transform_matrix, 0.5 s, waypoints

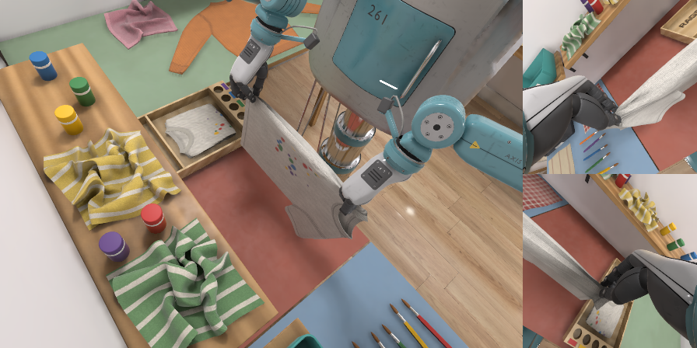R 320 -169 325, -20 3 -98, 97 -13 -20, 0, tips 15 36 125, 22 49 125, 5 49 125. L 364 154 324, -20 3 -98, -97 13 21, 1, tips 16 -35 125, 22 -51 126, 4 -51 125. Base. Camera 732 179 866, -44 -29 -85, -69 71 11
right matrix: 0.133 0.970 -0.202 0.320 0.991 -0.130 0.028 -0.169 0.000 -0.204 -0.979 0.325; gripper: 0.000; thumb: 0.015 0.036 0.125; index: 0.022 0.049 0.125; middle: 0.005 0.049 0.125
left matrix: -0.138 -0.969 -0.203 0.364 -0.990 0.135 0.030 0.154 -0.002 0.205 -0.979 0.324; gripper: 0.001; thumb: 0.016 -0.035 0.125; index: 0.022 -0.051 0.126; middle: 0.004 -0.051 0.125
base: 0.000 0.000 0.000

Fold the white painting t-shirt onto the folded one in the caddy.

right matrix: 0.133 0.972 -0.196 0.323 0.991 -0.131 0.027 -0.169 0.001 -0.198 -0.980 0.313; thumb: 0.019 0.067 0.111; index: 0.018 0.030 0.115; middle: 0.005 0.041 0.120
left matrix: -0.138 -0.971 -0.197 0.367 -0.990 0.135 0.030 0.153 -0.002 0.199 -0.980 0.312; gripper: 0.000; thumb: 0.018 -0.067 0.111; index: 0.019 -0.031 0.116; middle: 0.005 -0.042 0.120
